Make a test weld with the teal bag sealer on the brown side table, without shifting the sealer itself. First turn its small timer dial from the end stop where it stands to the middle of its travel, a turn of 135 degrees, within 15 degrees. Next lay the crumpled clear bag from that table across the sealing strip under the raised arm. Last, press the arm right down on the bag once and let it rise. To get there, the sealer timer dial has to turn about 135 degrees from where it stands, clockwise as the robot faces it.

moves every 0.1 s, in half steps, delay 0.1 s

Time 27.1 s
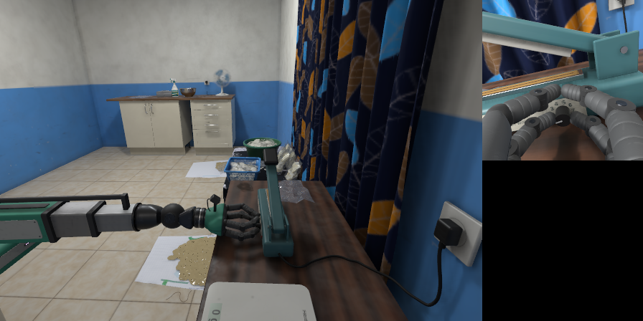C520 R508605400599510500497529404000t518492643i518506643m482515646r482485646e422598400

R501500497520502501500t500500501i500501500
R499500498r500510496
Rt500497501i500503501m500493497r500506498
Rt500491502i500510503m500500499r500499500
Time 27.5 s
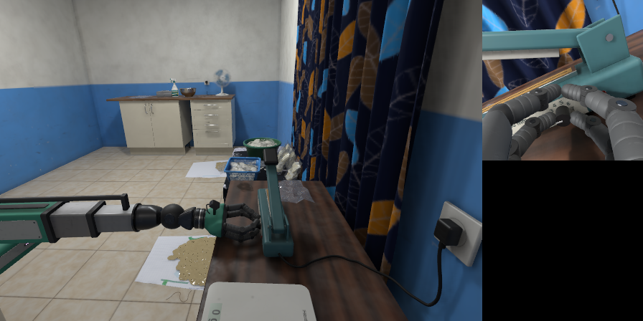C520 R508605400599510500496541409000t518492644i518507643m482515646r482485646e422598399

Rt500488502i500514504m500505500r500494501
Rm500506501r500494501
Rm500505500
Rt500498500
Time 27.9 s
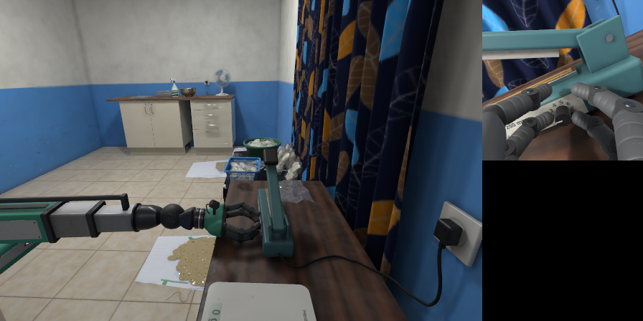C520 R508605400599510500496541409024t518480646i518520647m482520647r482480647e422598399

Rm500501500
R500500500497500499500
R499500503486498500500
R501498504471496500500
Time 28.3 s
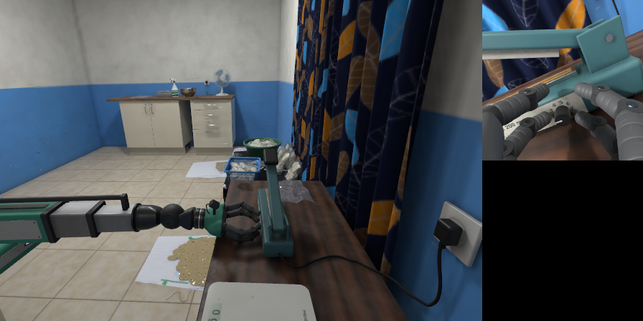C520 R508605400599510500496539408026t518479646i518521647m482522647r482479647e422598399

R500498507460496498500
R500498507453496498500
R500500507451496499500
R500500507451494499500
